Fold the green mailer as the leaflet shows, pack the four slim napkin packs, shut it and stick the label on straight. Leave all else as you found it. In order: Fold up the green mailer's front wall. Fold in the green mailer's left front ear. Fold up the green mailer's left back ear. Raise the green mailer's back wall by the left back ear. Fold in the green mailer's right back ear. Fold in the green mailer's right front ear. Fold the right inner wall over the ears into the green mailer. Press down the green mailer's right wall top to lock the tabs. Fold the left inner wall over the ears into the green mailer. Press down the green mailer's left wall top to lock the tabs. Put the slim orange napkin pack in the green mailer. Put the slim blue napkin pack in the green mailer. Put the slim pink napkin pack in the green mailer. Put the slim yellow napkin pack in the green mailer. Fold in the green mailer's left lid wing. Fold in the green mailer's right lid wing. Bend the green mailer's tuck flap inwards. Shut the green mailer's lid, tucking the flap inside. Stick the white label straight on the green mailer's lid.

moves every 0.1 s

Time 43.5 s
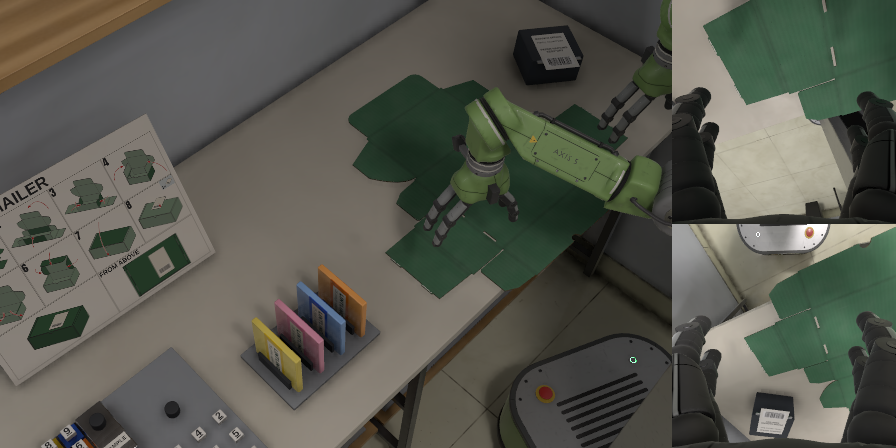C553 R642762508500600500407500464126t518426647i518574647m482574647r482426647e707717471 L559774459500600500593500536126t518574647i518426647m482426647r482574647e629722430

R501500500 L501500500
hold
hold
L500499499
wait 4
B499500503
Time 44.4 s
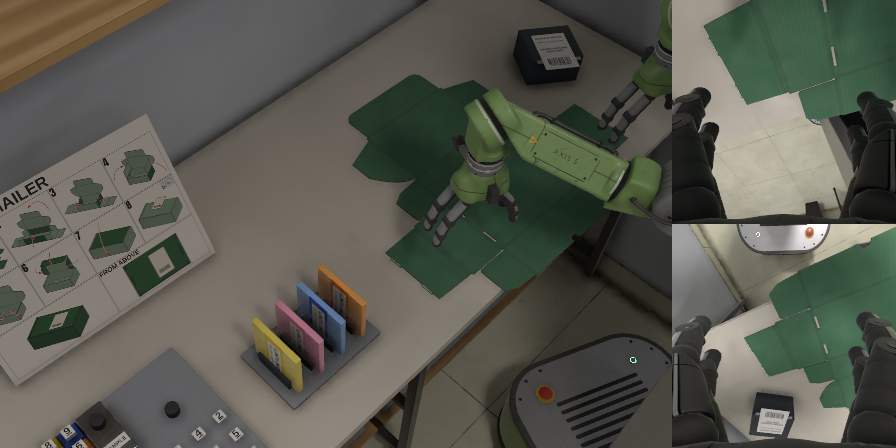C553 R642762508500600500407500464126t518426647i518574647m482574647r482426647e707717471 L559774459500600500593500536126t518574647i518426647m482426647r482574647e629722430

B494502513
B485504529
B476505546
R500498494 B470506558
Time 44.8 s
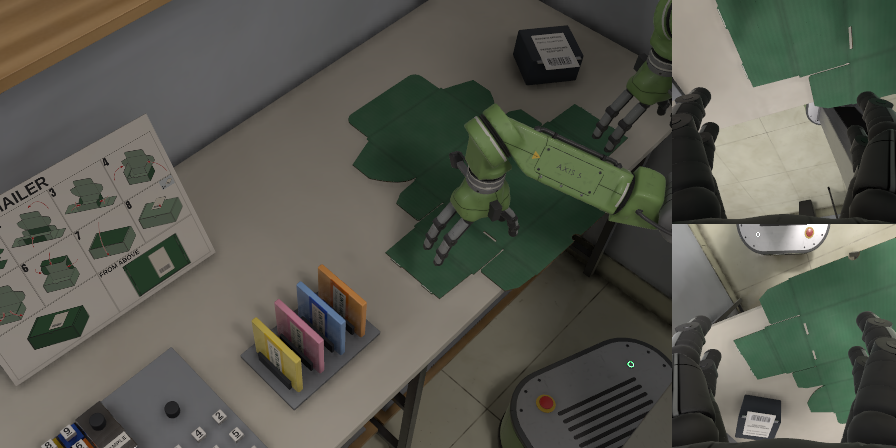C553 R637762502500600499410500457126t518426647i518574647m482574647r482426647e706717468 L558774446500600499590500543126t518574647i518426647m482426647r482574647e630722421

B466507566
B465507569
B466506567
B470506559
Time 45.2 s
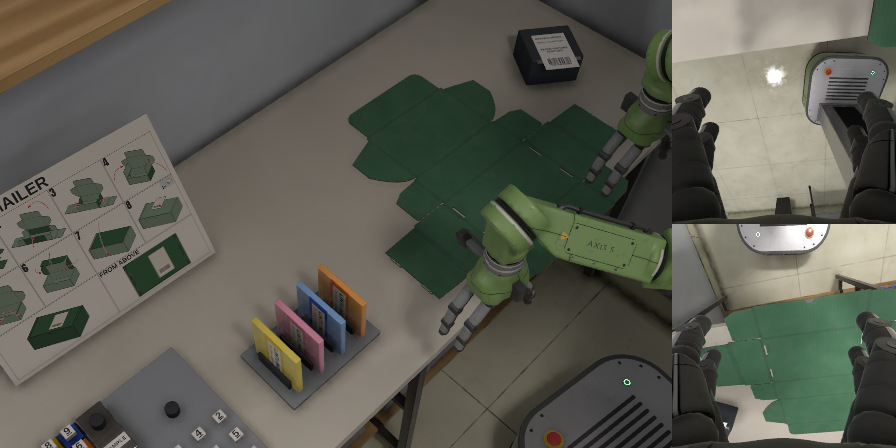C553 R628761477500600501420500440126t518426647i518574647m482574647r482426647e701717460 L561774407500600500580500560126t518574647i518426647m482426647r482574647e636722399

B476505548
B485503533
B493501515
hold
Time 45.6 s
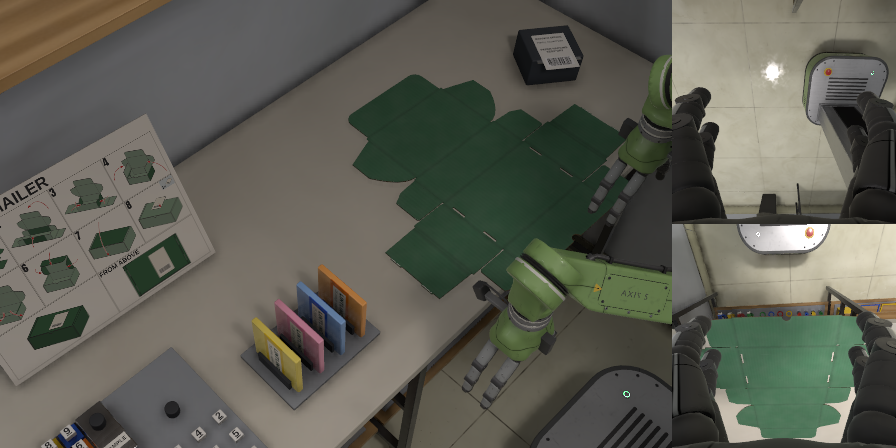C553 R626761465500600501426500432126t518426647i518574647m482574647r482426647e699717456 L566774389500600500574500568126t518574647i518426647m482426647r482574647e642722389

hold
hold
hold
hold
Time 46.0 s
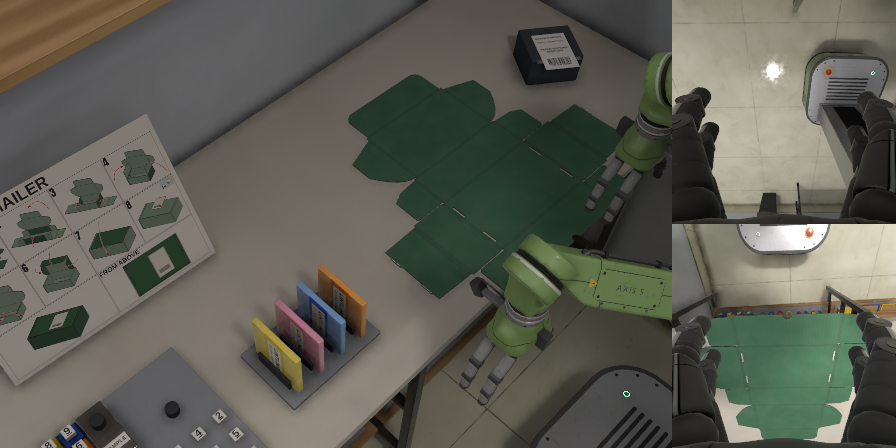C553 R625762467500600500426500432126t518426647i518574647m482574647r482426647e699717456 L565774391500600500574500567126t518574647i518426647m482426647r482574647e641722389

hold
hold
hold
hold
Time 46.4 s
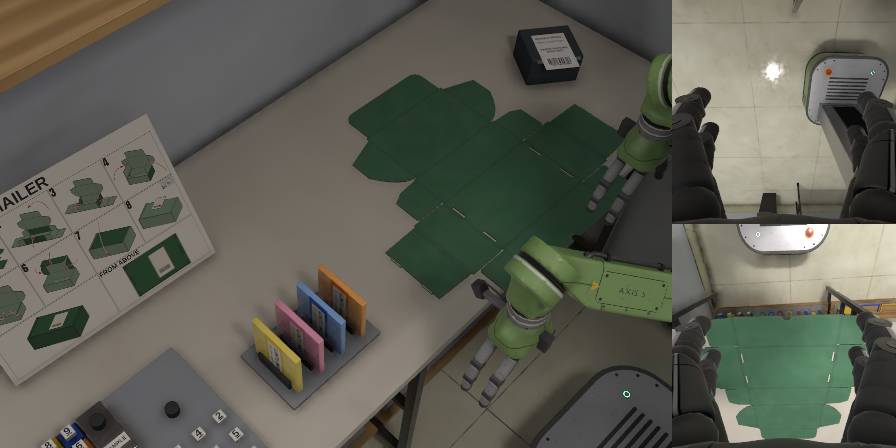C553 R625761466500600500426500432126t518426647i518574647m482574647r482426647e699717456 L565774390500600500574500567126t518574647i518426647m482426647r482574647e641722389

hold
hold
hold
hold
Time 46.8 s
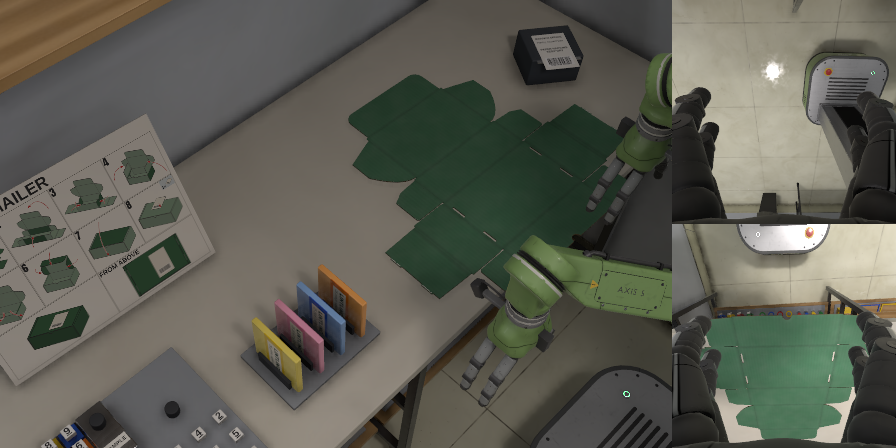C553 R625762467500600500426500432126t518426647i518574647m482574647r482426647e699717456 L565774390500600500574500567126t518574647i518426647m482426647r482574647e641722389

hold
hold
hold
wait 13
Re500499500 Le499506500
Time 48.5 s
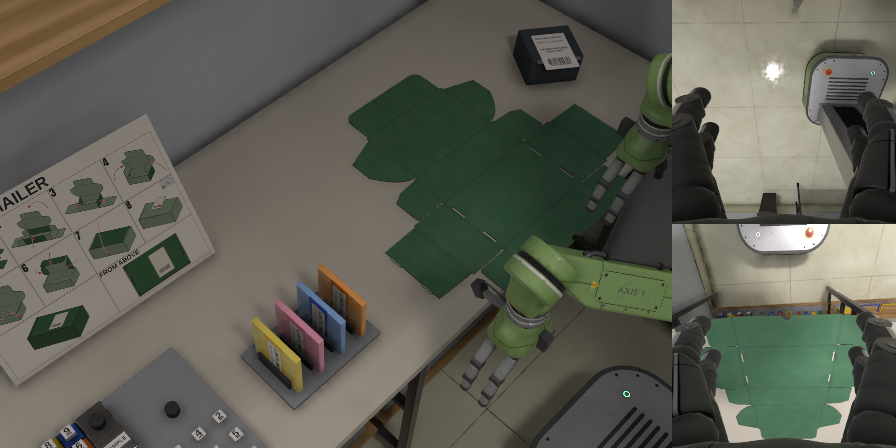C553 R625762467500600500426500432126t518426647i518574647m482574647r482426647e699717456 L565774390500600500574500567126t518574647i518426647m482426647r482574647e641722389

Rt500502500i500499500m500499500r500501500 L501500501500501500500t500498500i500502500m500502500r500498500
Rt500507500i500493500m500493500r500507500 L501500500500500500500t500493500i500507500m500507500r500493500
Rt500512500i500488500m500488500r500512500 Lt500488500i500512500m500512500r500488500
Rt500511500i500489500m500489500r500511500 Lt500489500i500511500m500511500r500489500
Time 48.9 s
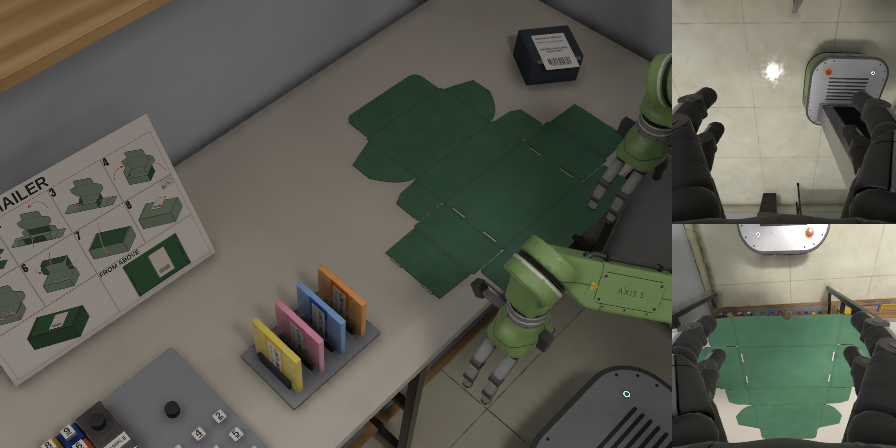C553 R625762467500600500426500432117t518434647i518566647m482566647r482434647e699717456 L565774390500600500574500567117t518567647i518434647m482434647r482566647e641724389

Rt500508499i500490499m500490499r500510499 Lt500491500i500511500m500511500r500489500
Rt500506500i500489500m500489500r500511500 Lt500494500i500511500m500511500r500489500
Rt500505500i500489500m500489500r500511500 Lt500496500i500511500m500511500r500489500
Rt500506500i500488500m500488500r500512500 Lt500495500i500511500m500511500r500489500
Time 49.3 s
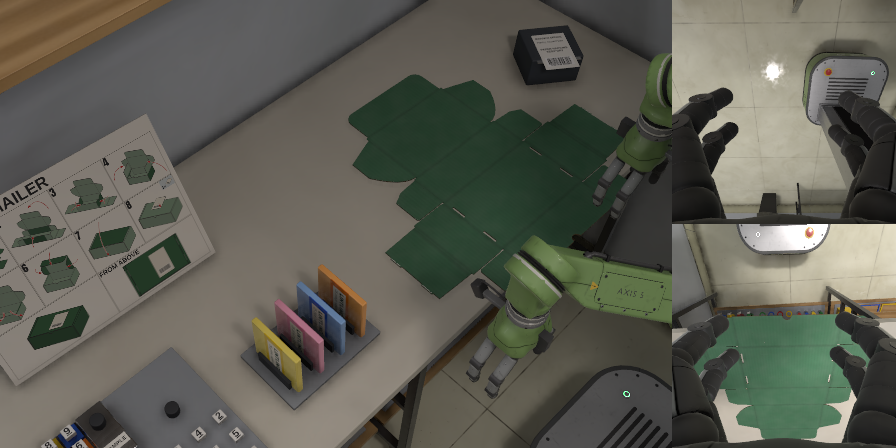C553 R625762467500600500426500432093t518443647i518553647m482553647r482447647e699717456 L565774390500600500574500567093t518556647i518447647m482447647r482553647e641724389

Rt500507500i500489496m500489496r500511496 Lt500493500i500511496m500511496r500489496
Rt500508500i500489492m500489492r500511492 Lt500492500i500511492m500511492r500489492
Rt500508500i500487485m500487485r500513485 Lt500491500i500512486m500512486r500488486
Rt500509496i500495493m500495493r500505493 Lt500491496i500505493m500505493r500495493
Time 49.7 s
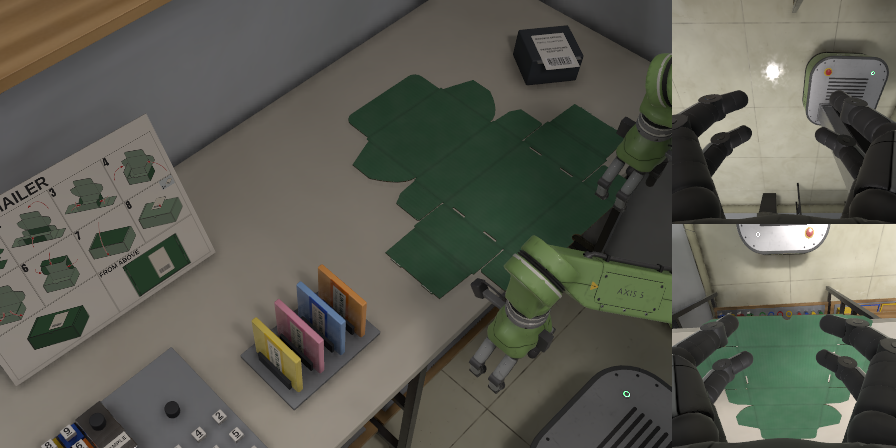C553 R625762467500600500426500432068t518453647i518537638m482537638r482463638e699717456 L565774390500600500574500567068t518547647i518463639m482463639r482537639e641724389

Rt500509492i500496493m500496493r500504493 Lt500491492i500504493m500504493r500496493
Rt500509489i500498496m500498496r500502496 Lt500491489i500503495m500503495r500497495
hold
Rt500503494 Lt500497494i500501498m500501498r500499498
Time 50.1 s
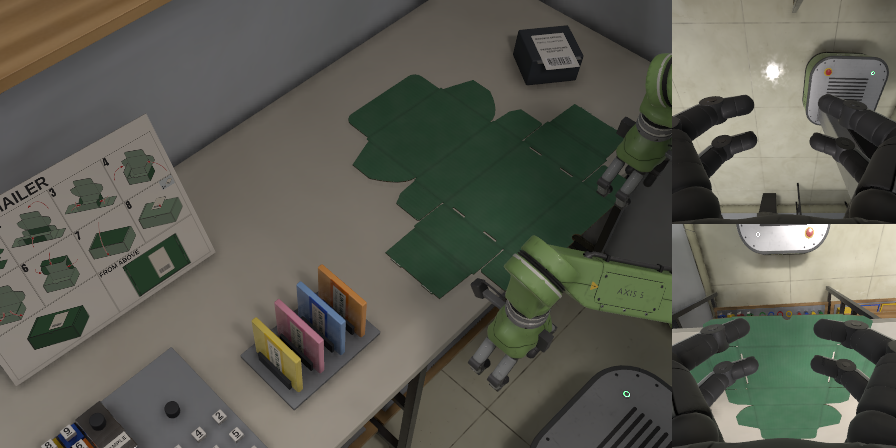C553 R625762467500600500426500432051t518465636i518532631m482532631r482468631e699717456 L565774390500600500574500567051t518535636i518468631m482468631r482532631e641724389

Rt500503496 Lt500497496
Rt500504498i500497499m500497499r500503499 L499499501t500496497i500503499m500503499r500497499
R500500502501496500500t500500501i500501500m500501500r500499500 L489499509t500501501i500499500m500499500r500501500
R500501504502491500500t500501499i500499500m500499500r500501500 L476499520500501500500t500499498i500500501m500500501r500500501
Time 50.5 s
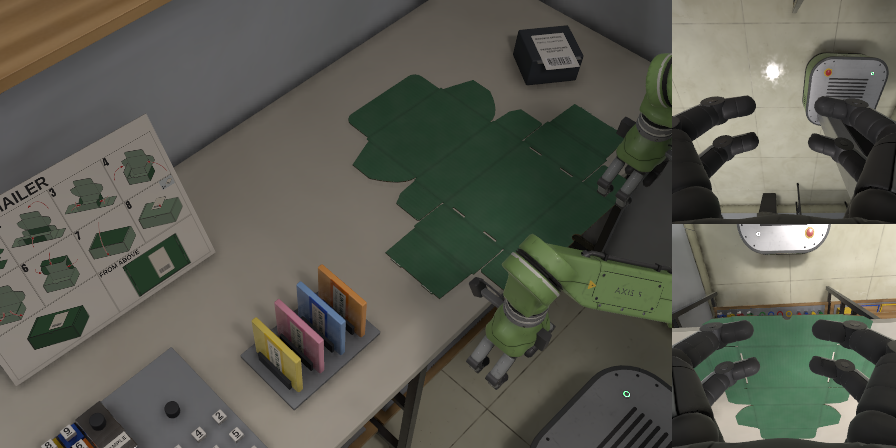C553 R625762467500600501428500431047t518468633i518531630m482531630r482469630e699717456 L564774392500600500574500567047t518532633i518469630m482469630r482531630e639724389

R500502505503487500500t500500497i500501500m500501500r500499500 L467499530500503500500i500499501m500499501r500501501
R499503505503485500500t500501497i500501500m500501500r500499500 L464500537500507500500
R499503506503484500500t500500499 L468499543500514501500
R500503507504483500500 L475498547501521501500
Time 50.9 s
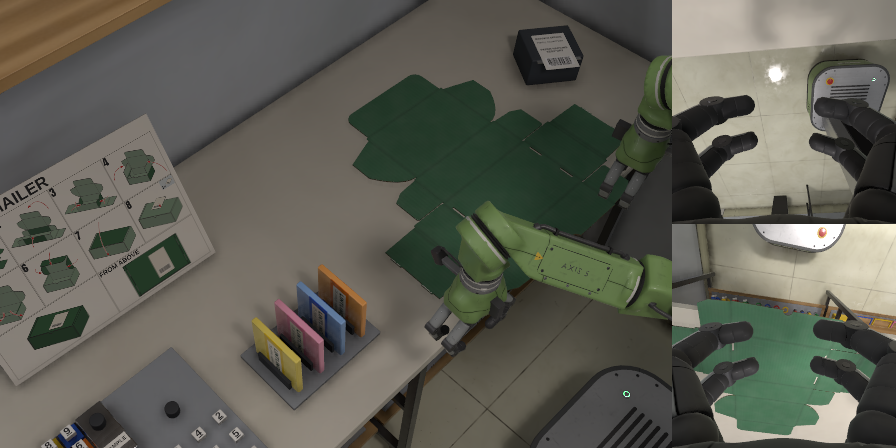C553 R624763469499600505444503417048t518468630i518532630m482532630r482468630e699719456 L549774406500600499581500559047t518532631i518468631m482468631r482532631e623724390

R501503507504483500500 L487498549501529500500
R501503506504483500500 L499498548501536500500
R501502506504483500500 L509498544501539500500
R501502506504483500500 L513498540501539500500
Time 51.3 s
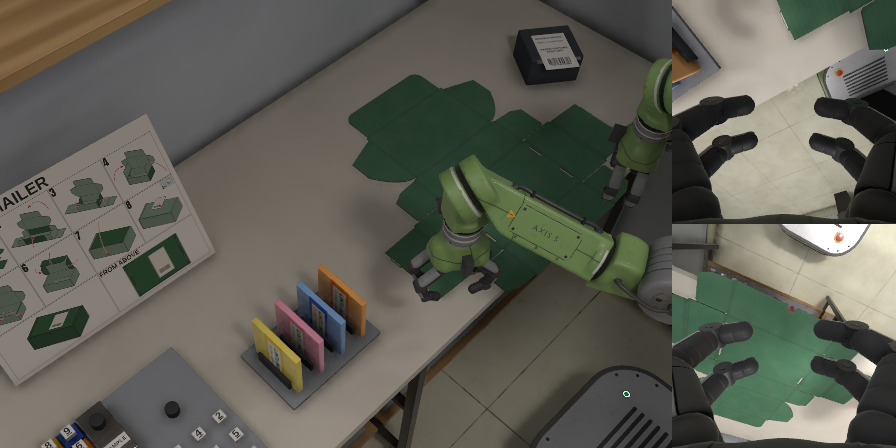C553 R624764472498599510466509406048t518468631i518532630m482532630r482468630e700722456 L547774426501600499599500515047t518532631i518468631m482468631r482532631e616724395

R501503507504483500500 L514498539501539500500
R500503507503483500500 L514499539501539500500
R500503506503483500500 L514499539501538500500
R500503506504483500500 L513498539501538500500
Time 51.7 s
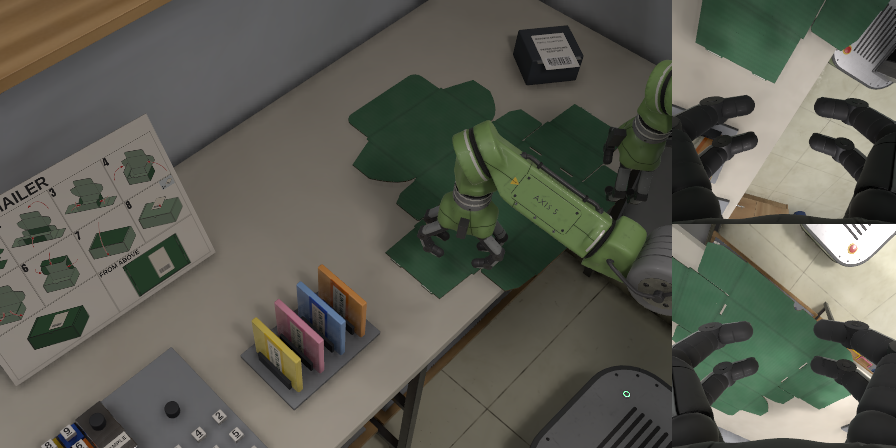C553 R624765475495599514490513401048t518468631i518532630m482532630r482468630e700724456 L552773443500600499591500459047t518532631i518468631m482468631r482532631e614724399

R501503506504483500500 L514498539501539500500
R501503506504483500500 L514498539501539500500
R501502506504483500500 L514498539501539500500
R500502506504483500500 L513498539501538500500
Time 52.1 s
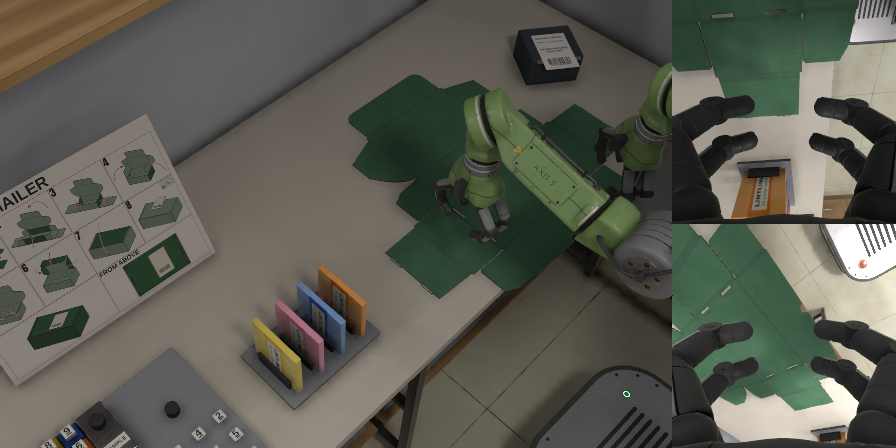C553 R624767478491598518515519403048t518468631i518532630m482532630r482468630e702726456 L558773460500600500555500416047t518532631i518468631m482468631r482532631e612723406

R500503507504483500500 L514498539500538500500
R500503507504483500500 L514498539500539500500
R501503506503483500500 L514498539501539499500
R501503506503483500500 L514498539501539499500
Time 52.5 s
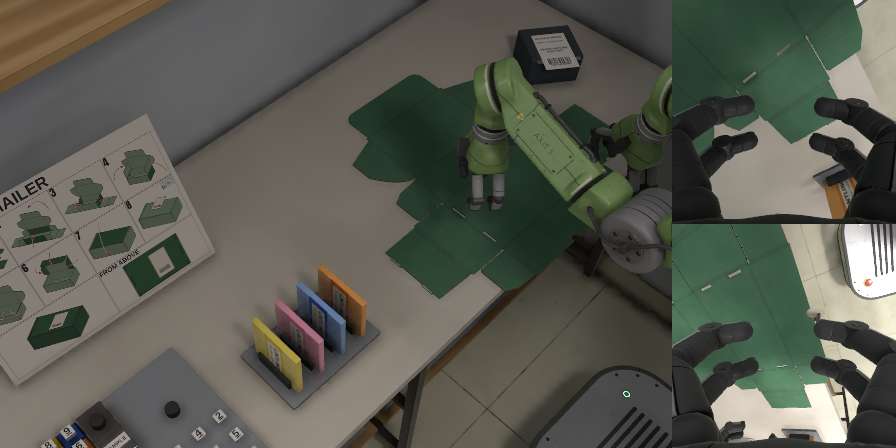C553 R623768481487597520539524411048t518468631i518532630m482532630r482468630e704728455 L563772476500600499501499400047t518532631i518468631m482468631r482532631e609722416

R501503506504483500500 L514498539501539500500
R500502506504484500500 L513498538501538500500
R500506505503485500500 L513499537501537500500
R500509504503488500500 L512500535501535500500
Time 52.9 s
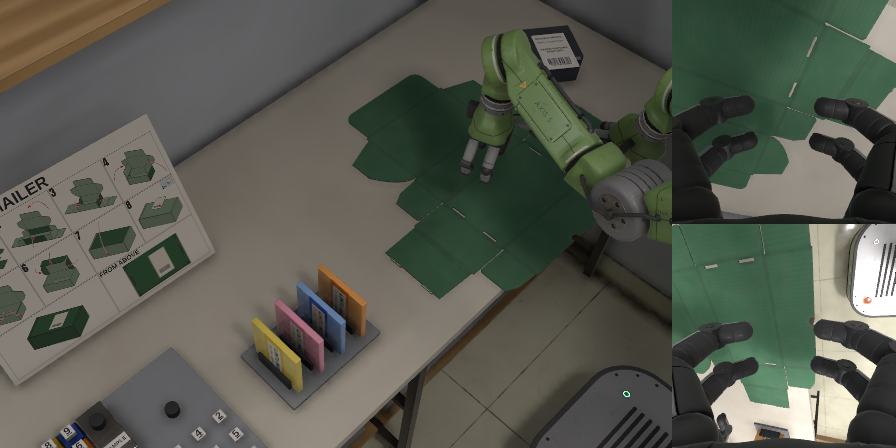C553 R623770484482596521558528424048t518468631i518532630m482532630r482468630e707729455 L569772493501600500448500414047t518532631i518468631m482468631r482532631e607718427

R501512502502492500500 L510508526501527500500
R501513501501495500500 L506514516501517500500
R500509500 L503512506500508501500
L501504501
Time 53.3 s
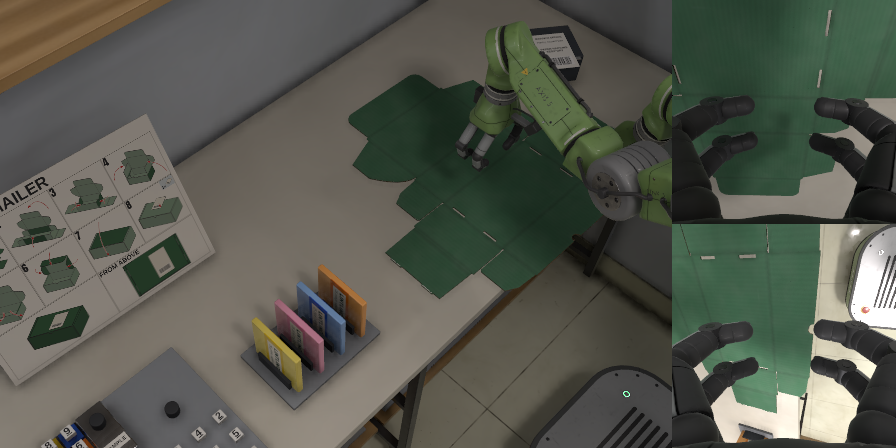C553 R623775485481596521565529430048t518468631i518532630m482532630r482468630e708730454 L571776501500600499426500432047t518532631i518468631m482468631r482532631e606717433

L501500499501500500500
hold
hold
hold
R501499499
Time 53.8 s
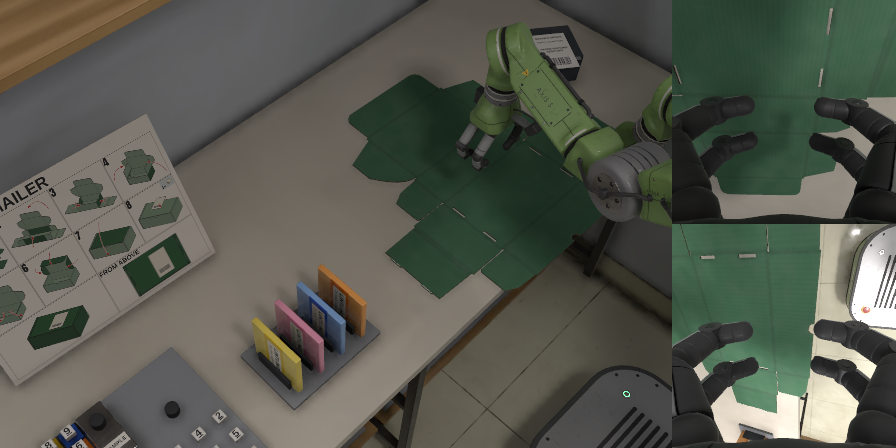C553 R623775485481596521565529429048t518468631i518532630m482532630r482468630e708730454 L571777501500600500426500433047t518532631i518468631m482468631r482532631e606717433

Re500499500 L501499498e500504500
hold
hold
hold
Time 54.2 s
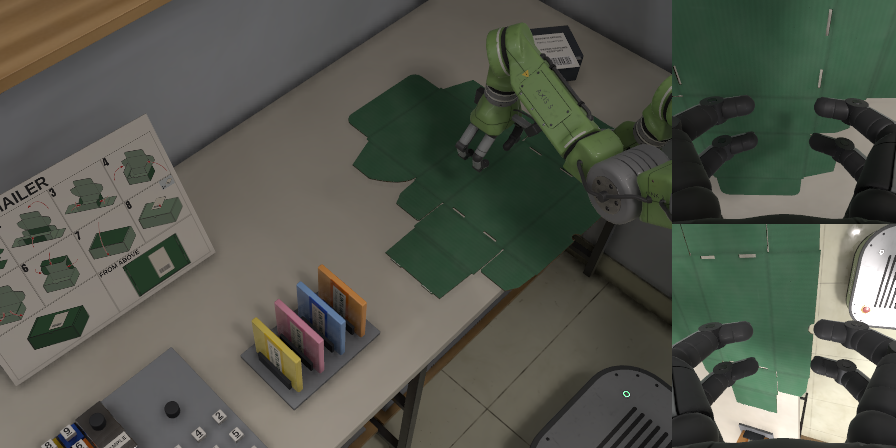C553 R623775485481596521565529429048t518468631i518532630m482532630r482468630e709730454 L572777501500600500426500433047t518532631i518468631m482468631r482532631e607718432

hold
R500501499e499505500 L501501499
R500506499e499511500 L501507499
R501514499e499508500 L501515499e499514501
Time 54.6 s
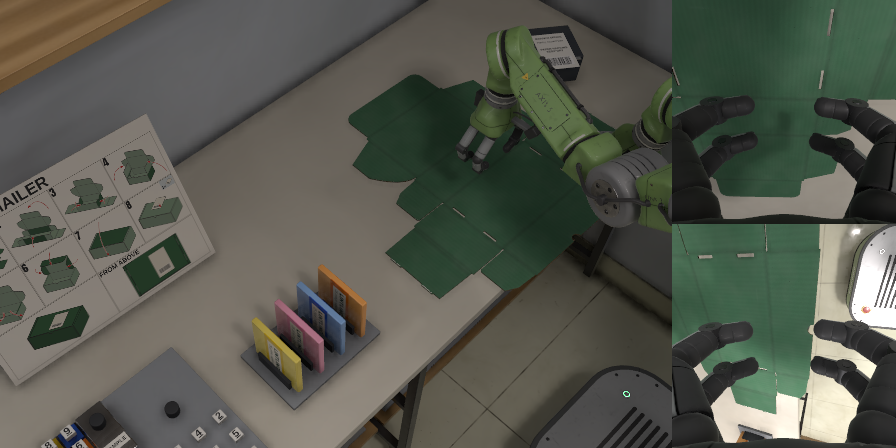C553 R623777485480596521565529429048t518468631i518532630m482532630r482468630e708732454 L572779501500600500426500432047t518532631i518468631m482468631r482532631e607720432

R501522500e500522500 L500521499e499518502
R501528499e500529500 L500526500e499522501
R500529499e500529500 L501529499e500525501
R500525499e500524500 L500526499e500524501
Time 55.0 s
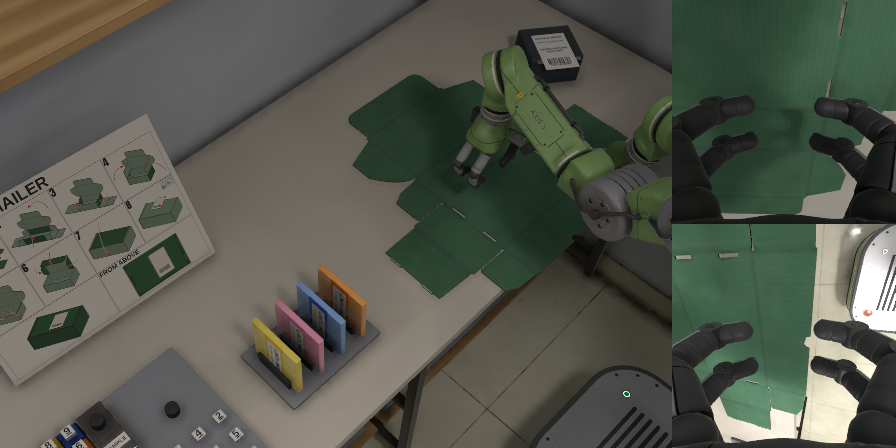C553 R623789485481596521565529429048t518468631i518532630m482532630r482468630e709741454 L572790501500600500426500432047t518532631i518468631m482468631r482532631e607729432

R500522499e500524500 L501523499e500523501
R501521499e500523500 L501521499e499523501
R501517499e499523500 L501517499e499522501
R501510500e499517500 L500510499e499516501
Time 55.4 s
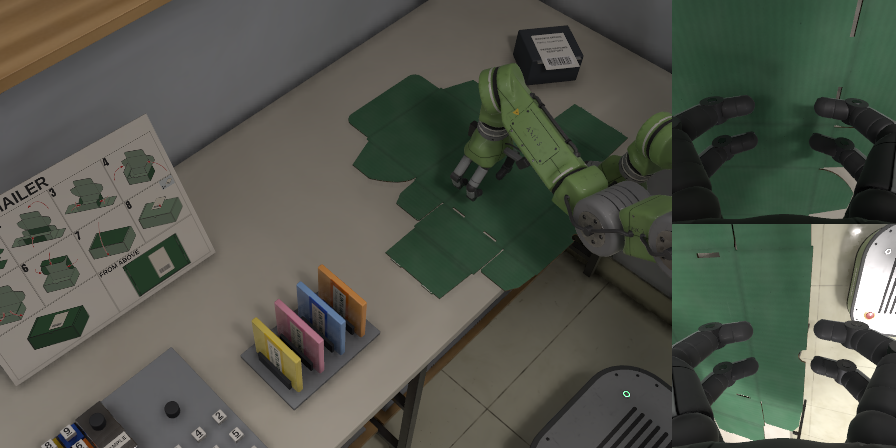C553 R623797485480596521565529430048t518468631i518532630m482532630r482468630e709751454 L572799501500600500426500432047t518532631i518468631m482468631r482532631e607739432

hold
hold
hold
hold
hold
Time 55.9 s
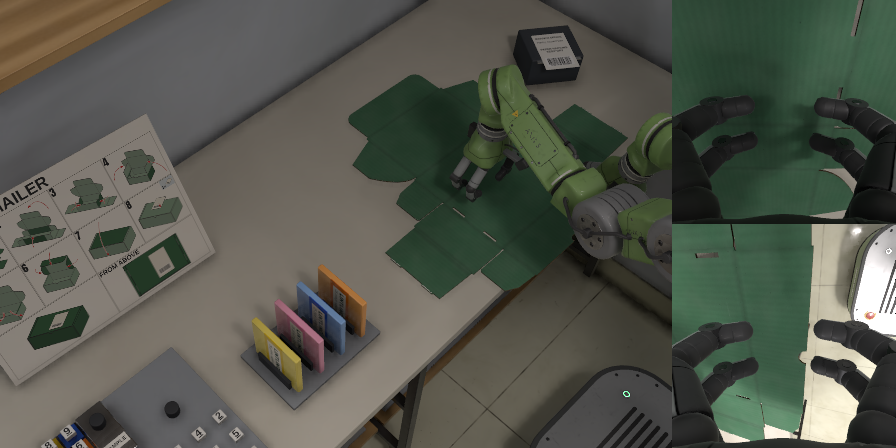C553 R623797485480596521565529429048t518468631i518532630m482532630r482468630e709753454 L572799501500600500426500432047t518532631i518468631m482468631r482532631e607740432

R500504499 L500508498
R499508498 L499517497
R499511498 L499519497
R499510498 L500515499
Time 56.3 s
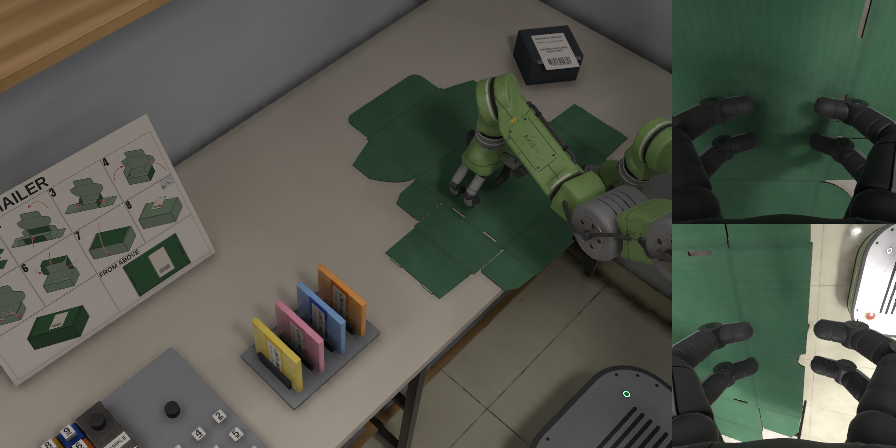C553 R622800485481596521565529429048t518468631i518532630m482532630r482468630e709753454 L571804501500600500426500432047t518532631i518468631m482468631r482532631e606741432

R500510498 L501512499
R500509498 L501510499
R501506498 L502509497
L502508497
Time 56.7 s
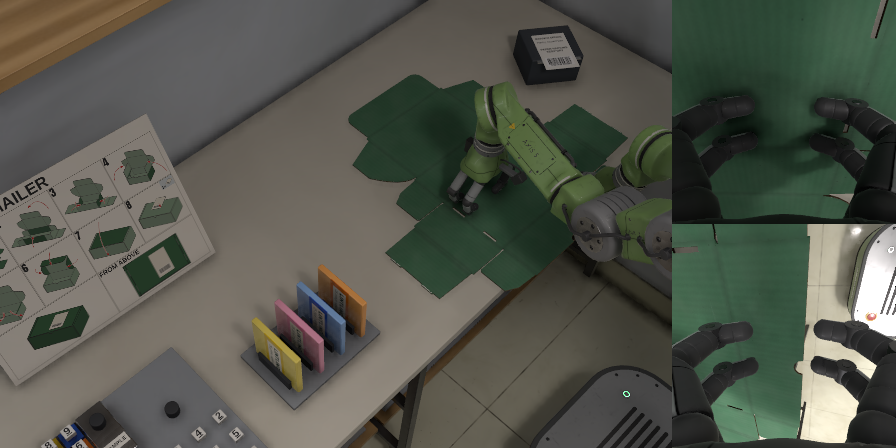C553 R622803484481596521565529429048t518468631i518532630m482532630r482468630e709754454 L571809501500600500426500432047t518532631i518469631m482469631r482532631e607742432

Li500499500m500499500
hold
Lr500500501
Lt500501501
R500501500501500501500 L502507497r500501501
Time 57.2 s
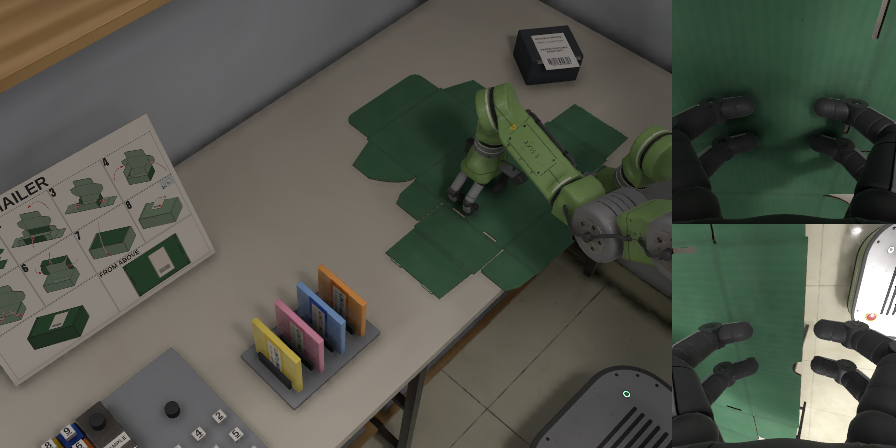C553 R622804484481596521565529429048t518468631i518532630m482532630r482468630e709754454 L571809500500600501426500432047t518531630i518468630m482468630r482532630e607742432

R499508500503500503500 L503510496m500499501
R499516501504500504500 L504514495i500499502
R498517502 L504515495r500501502
R496513504 Lt500501502
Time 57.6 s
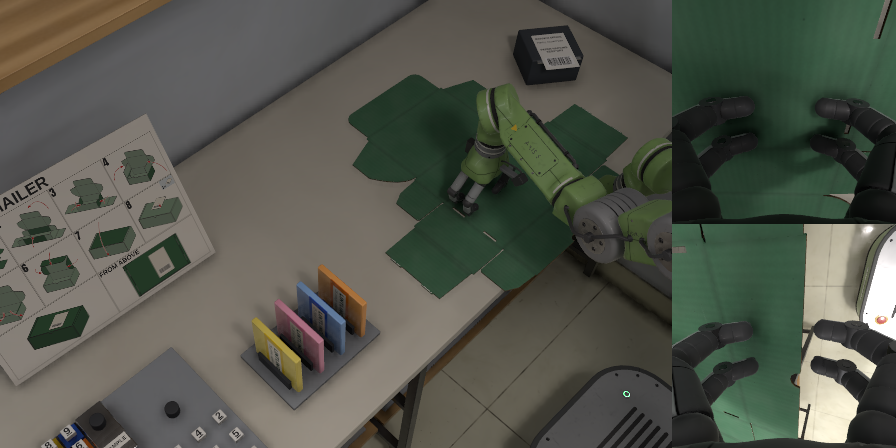C553 R622809484477594525563534431048t518468631i518532630m482532630r482468630e711754454 L571809501499600501426500432047t518532629i518469629m482469630r482532629e607742432

R493508507 Li500498503m500498502
R491502509
R492498509 Lr500501503
R493495508499500499500 Lt500501503i500497504m500498503
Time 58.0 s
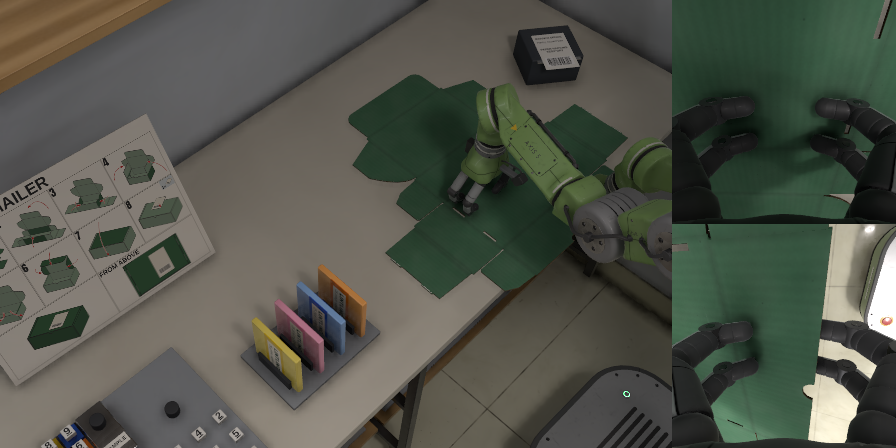C553 R619810488477594525563534431048t518468631i518532630m482532630r482468630e708755454 L571809501499600501426500432047t518532630i518469629m482469630r482532629e607742432

R494492506497500498500 Lm500497503
R496490504497500497500
R497489503497500496500 Lr500501503
R497488503497500496500 Li500496504
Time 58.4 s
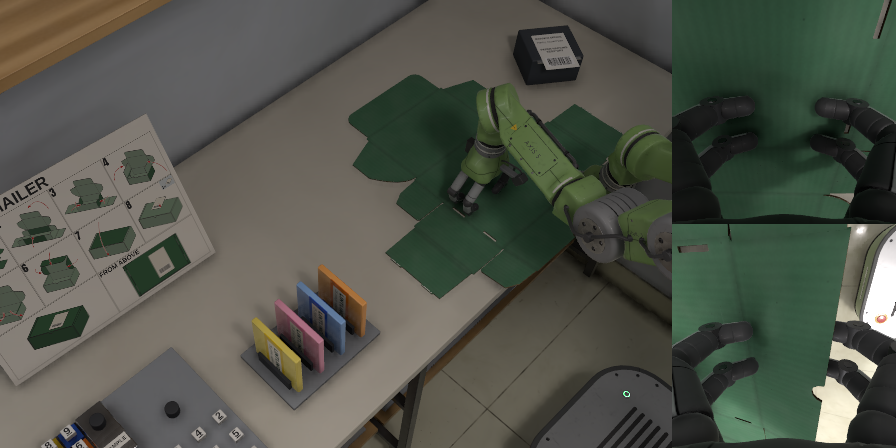C553 R618807489480596522565529430050t518468631i518533631m482533631r482468630e704754455 L571809501499600501426500432047t518532630i518469630m482469630r482532630e607742432

R496486504497500498500i500498500m500498500 Lm500496503
R494483505 Lr500501503
R492481508i500497499m500497499
R489481511i500496499m500496499 Lr500501503
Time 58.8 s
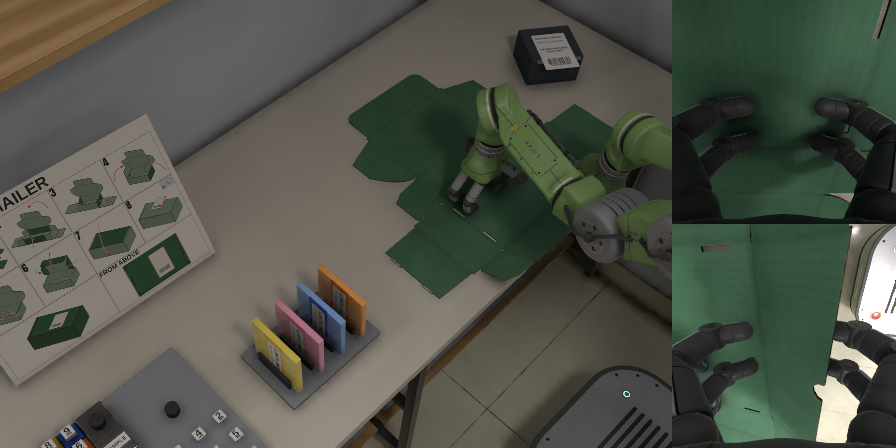C553 R616801491482596519565526429051t518468631i518534632m482535632r482468630e700754456 L571809501499600501426500432047t518532630i518469630m482469631r482532630e607742432

R486483514498501498500 Li500495504
R485486516495501495500i500495498m500495498
R484492517493500493500m500494498 Lm500495502
R484498517492500492500i500495498
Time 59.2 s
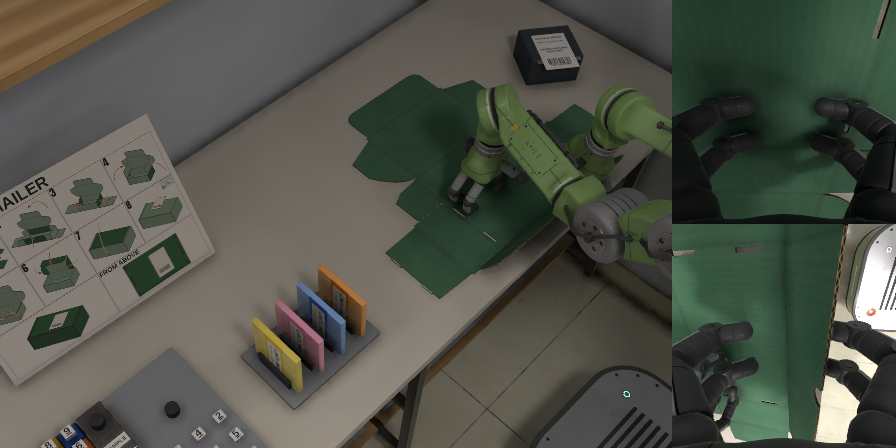C553 R611796496487598514566519427049t518468631i518533630m482533631r482468630e689751461 L571809501499600501426500432047t518532631i518469630m482469631r482532631e607742432

R487507514491500492500i500495499m500495499
R491514510491500492500 Li500495504
R495522506491500492500 Lr500502503
R497526503492500492500 Li500494504m500495502
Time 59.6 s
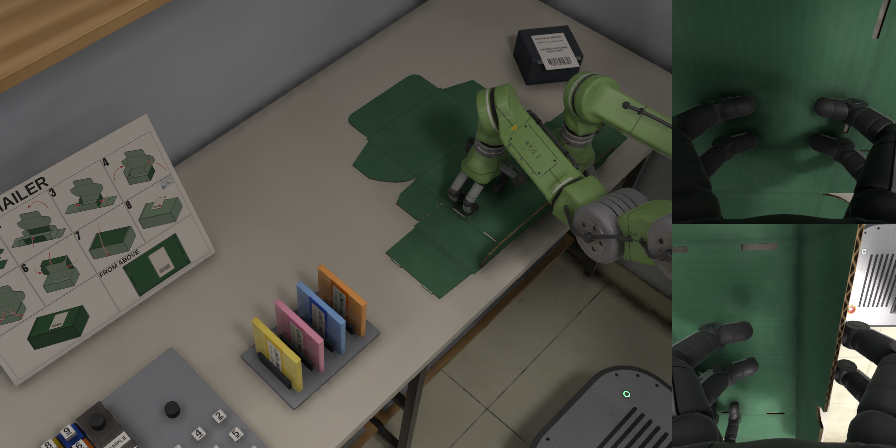C553 R608801499499600501568502426048t518468631i518532630m482532630r482468630e678748467 L571809501499600501426501432047t518531631i518468630m482468631r482532631e607742432

R499526501495500495500
R500523501i500496500m500496500
R502522499
R503522498
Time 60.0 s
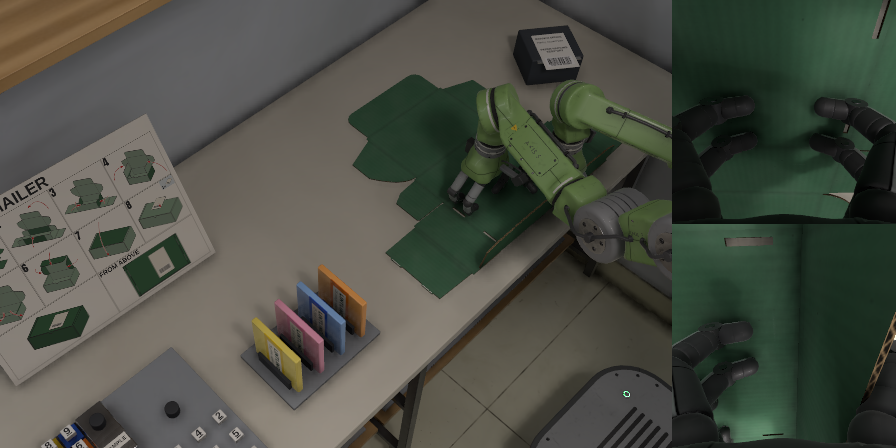C553 R608808499503600497568496426046t518468631i518529630m482530630r482468630e675748468 L571809501499600502426501432047t518531631i518468630m482468631r482532631e606741432

R502515499i500499501 Lr500503503
R503514499i500501501m500501501
R503514499498500498500i500502501 Li500493504
Rt500499502i500502501m500502501r500498503
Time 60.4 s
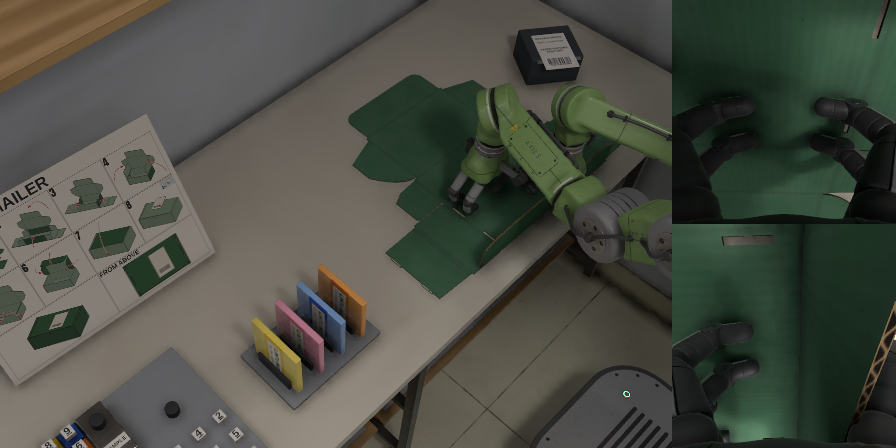C553 R608809499502600498567497426044t518469629i518529631m482529631r482469629e676749468 L571809501499600502426501432047t518531631i518468630m482468631r482532631e606741432

Ri500503500m500503500
Rt500499503m500503500 L504514495
Rt500498503i500503500m500503500r500497504 L502503494t500501502
Ri500502500r500496504 L499491490m500496501
Rm500502500 L488487478r500503501
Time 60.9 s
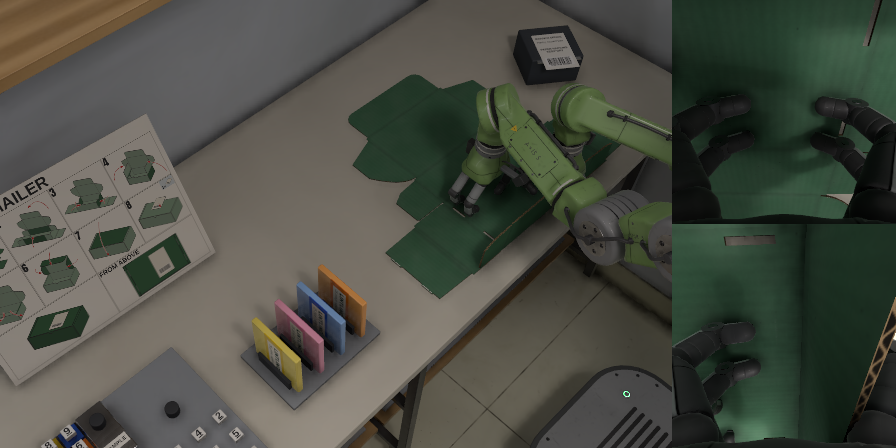C553 R608809500501600498567498426046t518470629i518532631m482532631r482471629e676749468 L572807498500600500426500433053t518532632i518463634m482464632r482534633e607742430

Rt500496504r500494505 L475486467t500500499i500501499m500502499r500500499
L469491459t500500498i500505497m500504499r500498498
Rt500495504r500493505 L467493457i500505497m500504499r500498498
Rr500493505 L467496456500500499500i500504498
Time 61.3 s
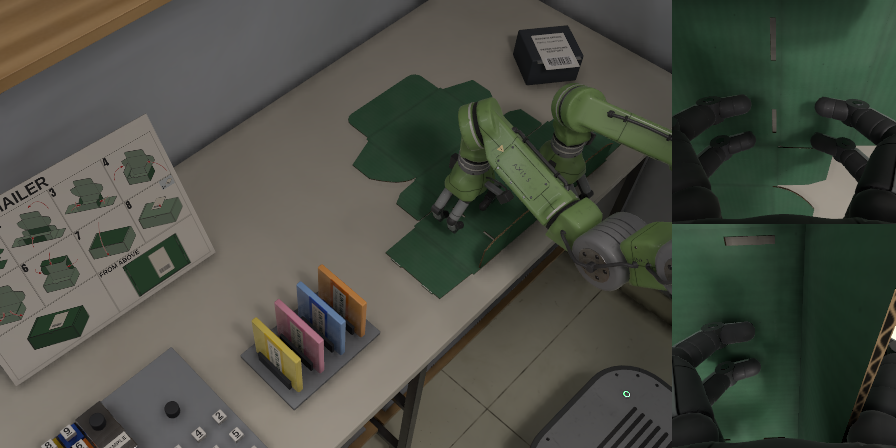C553 R608809499501600498567498426047t518470630i518532631m482533631r482470629e676749468 L560802483500600501426501432050t518532631i518466632m482467631r482533631e605745421

Rt500495504r500492505 L468497456502500498500
L469498456503500496500
Rt500494504i500500499m500500499r500491505 L471499455504500495500
L480501452504500495500
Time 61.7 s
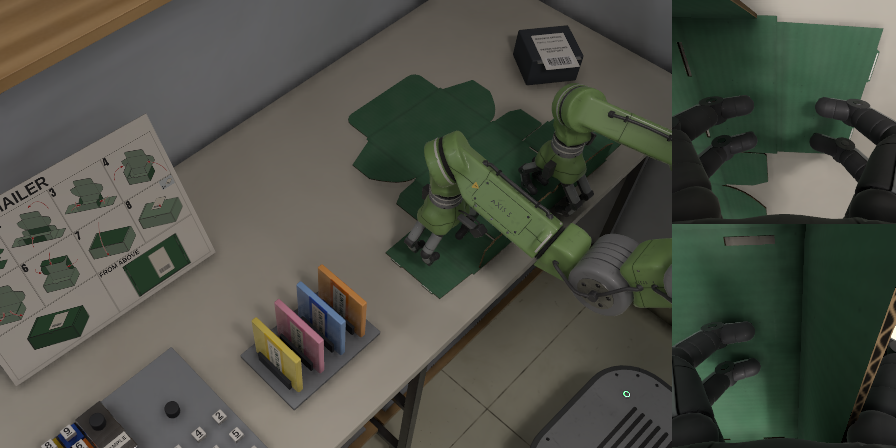C553 R608809499501600499567498426047t518469630i518532631m482533631r482470630e676749468 L547801464506600506426508433048t518532631i518468631m482468631r482532631e602747411

Rt500494504r500490505 L492502451503500496500
Rt500493504m500499500 L511504453
L527504459499500500500e534514473
Rr500489506 L537506463497500501500e542514473
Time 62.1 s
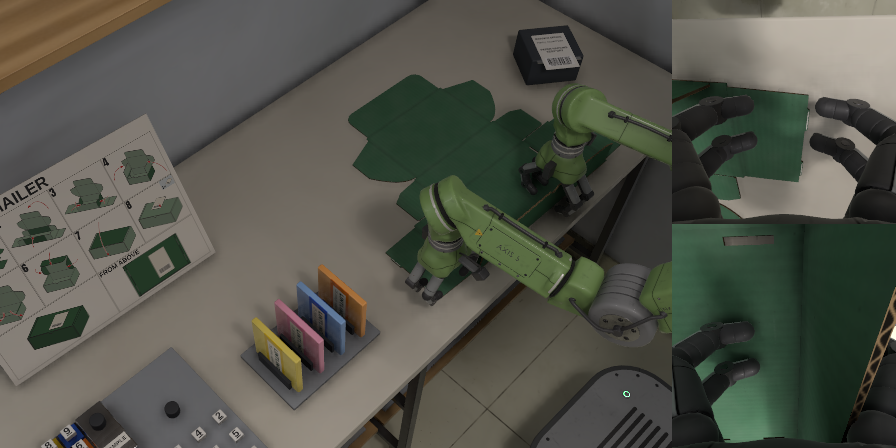C553 R608809499501600499567498426047t518469630i518532630m482532630r482469630e677749468 L550802444509599509427513433048t518532631i518468631m482468631r482532631e610751400

Rt500493505i500500501 L540507470496500503500e543510475
R503514499m500500501r500489506 L538508492494500505500e536506481
Rt500494504 L531509517493500507500
L505507535494500505500
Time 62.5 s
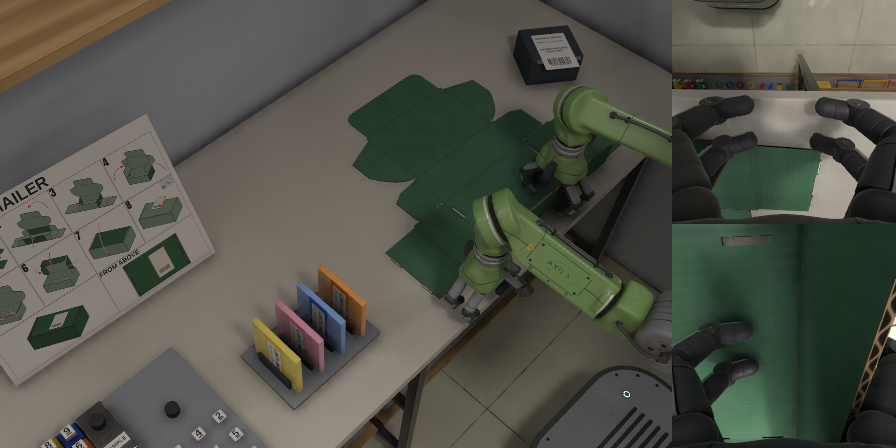C553 R608809499501600499567499426049t518468631i518532631m482532631r482468630e677750467 L566805439501600502426502433048t518532631i518468631m482468631r482532631e625754392

Rr500489505 L479504542
Rt500495504 L471501547
Rt500496504r500489506 L480501548
Rr500489506 L498500546
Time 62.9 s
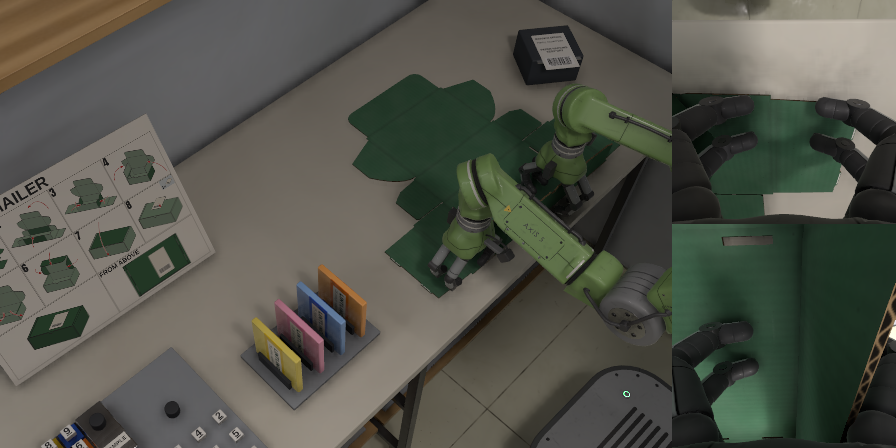C553 R608809499501600499567499426048t518468630i518532631m482532631r482469630e677750467 L557806457500600499426500433048t518532631i518468631m482468631r482532631e612752405

L515500541
Rt500495503r500488506 L527500537m500499499
L532500533
Rt500496503r500487506 L530501523
